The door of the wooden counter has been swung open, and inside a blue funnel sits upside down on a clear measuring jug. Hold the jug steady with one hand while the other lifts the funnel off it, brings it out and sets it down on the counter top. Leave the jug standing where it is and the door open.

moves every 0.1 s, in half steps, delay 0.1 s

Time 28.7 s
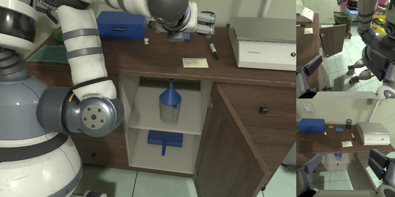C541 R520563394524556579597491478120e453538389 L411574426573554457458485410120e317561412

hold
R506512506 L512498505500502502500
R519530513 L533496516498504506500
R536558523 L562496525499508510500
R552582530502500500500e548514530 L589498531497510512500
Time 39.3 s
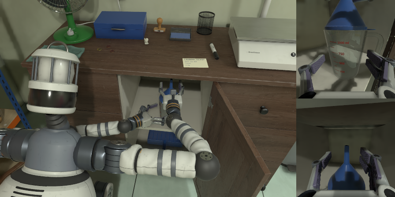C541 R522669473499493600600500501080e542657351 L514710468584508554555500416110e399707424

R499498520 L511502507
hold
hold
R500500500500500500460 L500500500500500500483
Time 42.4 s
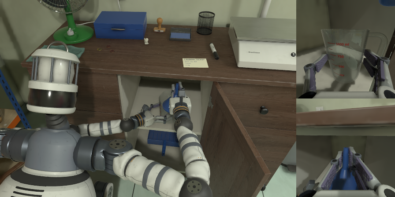C541 R527654446496501600600501504015e529649323 L516711470584509554554500416099e402704424

R487432405506478502500e462628451
R478418415510478501500e479612482
R469408428512480503500
R457398441516480503500
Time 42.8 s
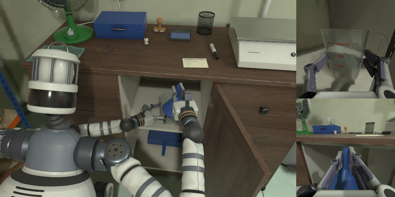C541 R524641428484497599599502516015e520669312 L516711470584509554554500416099e402705424

R450394454518480501500
R443392468518480501500
R441392482518480503500
R438400503516476503500
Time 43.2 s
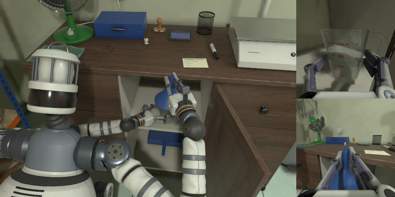C541 R515622420473488595596501527015e522673314 L516711470584509554555500416099e402705424

R440412525514472503500
R446430550510468501500e572474601
R451446570506464500500e571472623
R455462592500462498500
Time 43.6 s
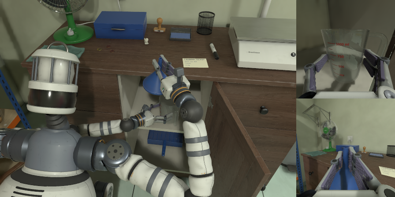C541 R505607426456481588590500544015e532667326 L516711470583509554555500416099e402705424

R460474607496462496500
R465482617494462494500
R467488619494462494500
R469492621491464493500
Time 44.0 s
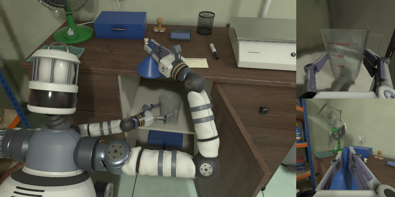C541 R497602445435486574575499566015e542661353 L516711470584509554555500416099e402705424

R471498619492466495500
R474504604494472494500
R476510586494478496500
R486518555496486498500
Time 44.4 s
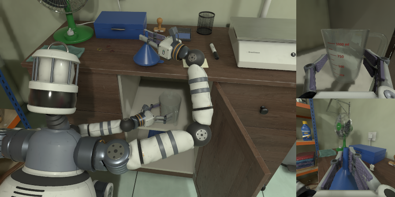C541 R492602465420492559559499581015e540654381 L516711470584509554555500416099e402705424

R492526529
R499530508
R500526498
R500516496
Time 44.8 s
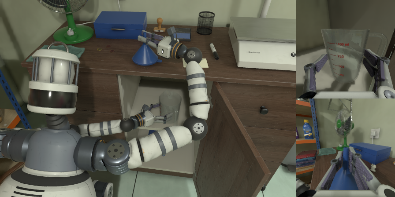C541 R490606471417493556556501583015e538654388 L516711470584509554554500416099e402705424

R500510498
hold
hold
R502506504498500500527 L502500500500500500514
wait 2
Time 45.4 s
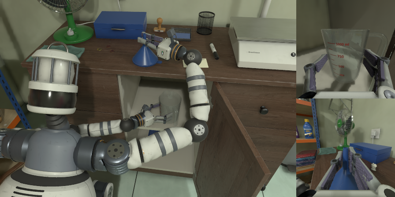C541 R490607470417493555556499583015e539655387 L516711470583509554555500416099e402705424

R502506502
hold
hold
R504498498500500500540 L494500496
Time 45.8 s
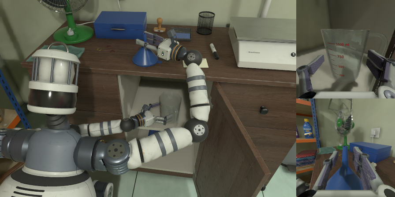C541 R491608470417493555556500583043e539656387 L516711470584509554555500416113e402705424

R513494491500500500540 L483500489
R529488480500500500540 L466498476
R544484469500500500540 L453496465
R557480460500500500537 L444494454500500500507
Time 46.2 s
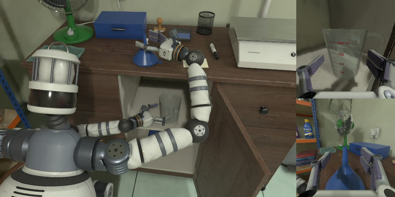C541 R493607469417493555556500583083e539655386 L513710468584509554555500416113e398707425

R565478455 L442494444
R563478457 L448494446
R551482464 L460494453
R534488477 L476496468
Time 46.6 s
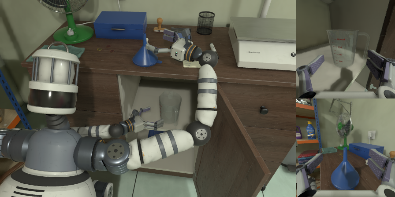C541 R506603460417493556556500583120e540654381 L502709457584509554554500416114e386714427

R517494489
hold
hold
hold
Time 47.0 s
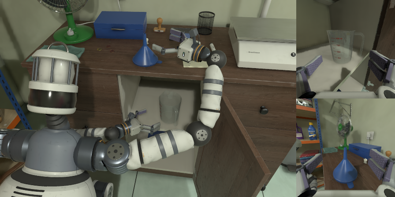C541 R509602458417493556556500583120e540654381 L500709454584509554555500416120e385715426

hold
hold
hold
hold
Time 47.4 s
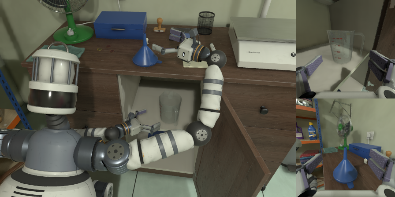C541 R509602458417493556556500583120e540654381 L500709454584509554555500416120e385715426

hold
hold
hold
hold
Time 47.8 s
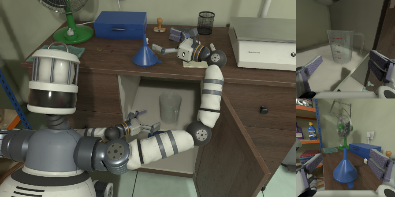C541 R509602458417493555556500583120e540654381 L500709454584509554555500416120e385715426

done
